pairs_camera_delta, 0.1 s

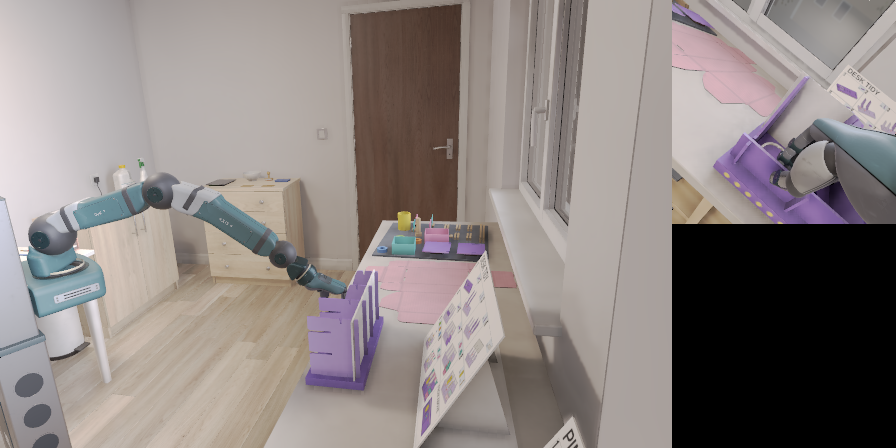R 6 253 1317, 18 92 35, 97 -12 -21, 0, tips 15 38 124, 21 53 125, 5 52 126. Base. Camera 669, -5 -96 -28

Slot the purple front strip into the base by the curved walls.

position x=+0 y=+0 z=+0 grip=+1 thumb thumb_x=+0 thumb_y=-2 thumb_z=+0 index index_x=+0 index_y=+2 index_z=+0 middle middle_x=+0 middle_y=+2 middle_z=+0 | base forward=+0 left=+0 turn_left=+0.0
